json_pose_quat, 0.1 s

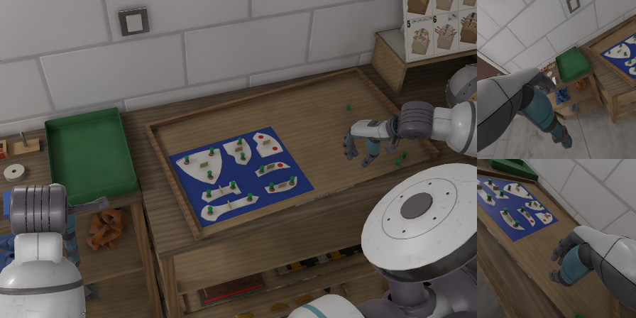R 632 -283 81, 4 1 -100, 96 29 4, 22, tips 21 36 153, 34 79 155, 9 79 155. L 561 562 310, 0 0 -100, -100 0 0, 119, tips 21 14 152, 30 -130 154, 6 -130 154. Base. Camera -179 544 1221, 61 -32 -72, -45 -89 1
{"right": {"position": [0.632, -0.283, 0.081], "rotation": [0.013, 0.597, 0.802, 0.015], "gripper": 0.022, "thumb": [0.021, 0.036, 0.153], "index": [0.034, 0.079, 0.155], "middle": [0.009, 0.079, 0.155]}, "left": {"position": [0.561, 0.562, 0.310], "rotation": [0.000, 0.707, -0.707, 0.001], "gripper": 0.119, "thumb": [0.021, 0.014, 0.152], "index": [0.030, -0.130, 0.154], "middle": [0.006, -0.130, 0.154]}, "base": [0.000, 0.000, 0.000]}

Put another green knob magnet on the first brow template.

{"right": {"position": [0.622, -0.336, 0.081], "rotation": [0.012, 0.598, 0.801, 0.013], "thumb": [0.021, 0.037, 0.153]}, "left": {"position": [0.561, 0.563, 0.310], "rotation": [0.000, 0.707, -0.707, 0.000]}}
